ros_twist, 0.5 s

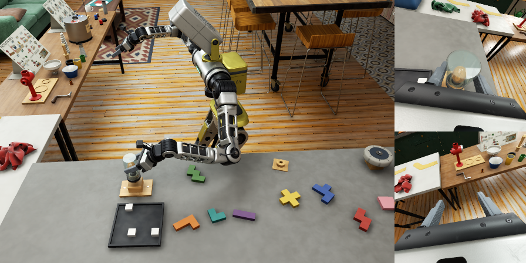R 506 -471 259, 80 -25 -55, -30 -95 0, 79. L 524 411 154, 77 -34 -54, -40 -92 0, 59. Base. Camera 469 1385 1088, -18 -75 -64, -96 26 -3

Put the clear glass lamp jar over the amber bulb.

right_twist: {linear: {x: 0.000, y: 0.000, z: 0.000}, angular: {x: 0.00, y: 0.00, z: 0.00}}
right_gripper: {position: 0.079}
left_twist: {linear: {x: 0.000, y: 0.000, z: 0.000}, angular: {x: 0.00, y: 0.00, z: 0.00}}
left_gripper: {position: 0.077}
cmd_vel: {linear: {x: 0.000, y: 0.000}, angular: {z: 0.000}}
